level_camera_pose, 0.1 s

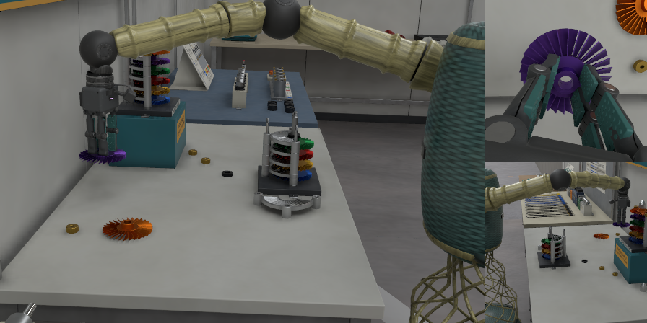R -328 423 1437, 0 100 1, -34 1 -94, 27. Base. Camera 579, 1 30 95, 100 -3 0
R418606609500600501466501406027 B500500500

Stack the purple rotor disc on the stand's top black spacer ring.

R419603610500600501466501406001
